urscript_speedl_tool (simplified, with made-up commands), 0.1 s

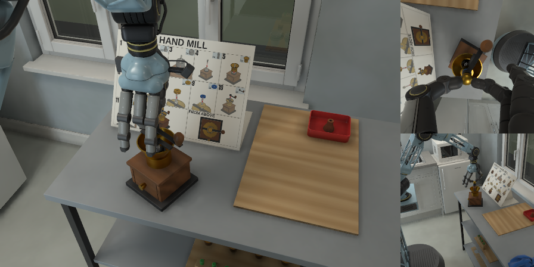R -125 542 674, 0 100 1, -26 0 -96, 16, tips 0 -22 158, 30 95 176, 0 18 160, -30 94 176. Base. Camera 769, -2 66 75, 100 3 0

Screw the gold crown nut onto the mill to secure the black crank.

speedl(in_tool([0.000, 0.000, 0.000, 0.01, 0.01, 1.66]), a=5)
rq_move(253)
set_thumb([0.000, 0.000, 0.000])
set_index([0.000, 0.000, 0.000])
set_middle([0.000, 0.000, 0.000])
set_ring([0.000, 0.000, 0.000])
set_base([0.000, 0.000, 0.00])
